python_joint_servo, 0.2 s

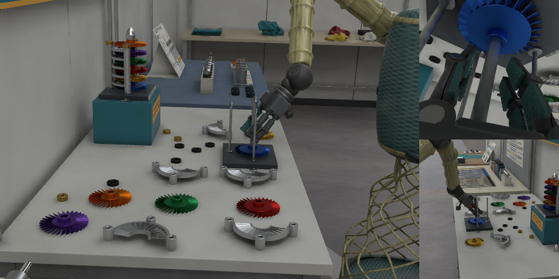R joints 129 -13 57 112 -117 -45 114, 579 341 90, 56 31 -77, -50 87 -1, 43. Torso joints 565. Base. Camera 263 1955 579, 26 -92 -30, -96 -28 3
arm.servo_j([2.244, -0.235, 0.993, 1.952, -2.045, -0.782, 1.983])
arm.gripper.move(0.043)
torso.move(0.565)
base.move(0.000, 0.000, 0.000)

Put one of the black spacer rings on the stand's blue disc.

arm.servo_j([2.318, -0.202, 1.034, 1.954, -1.930, -0.762, 1.894])
